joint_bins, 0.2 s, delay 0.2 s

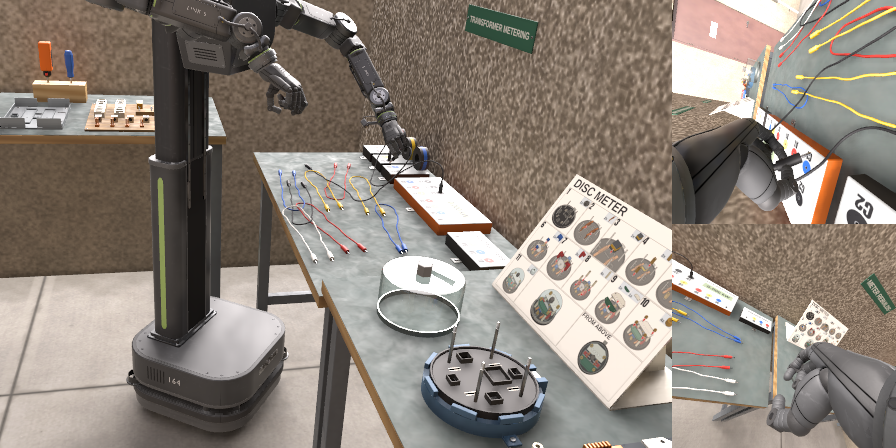R joints 31 109 -39 136 76 -42 36, 393 -344 357, 1 0 -100, 99 17 1, 12, tips 14 22 91, 14 56 91, 5 37 63, -8 34 56, -18 33 50. L joints 61 66 -103 93 -54 6 81, 506 299 103, 49 11 -86, -29 96 -4, 1, tips 15 -29 90, 16 -47 91, 5 -38 53, -9 -36 47, -18 -35 43. Torso joints 865. Base. Camera 983 -1646 731, -30 87 -40, 93 36 8

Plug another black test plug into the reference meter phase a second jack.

128 128 128 128 127 128 129 37 128 128 128 128 128 128 128 128 128 128 128 128 128 128 128 133 108 116 122 162 88 105 0 128 128 128 128 128 128 128 128 128 128 128 128 128 128 128 128 128 128 128
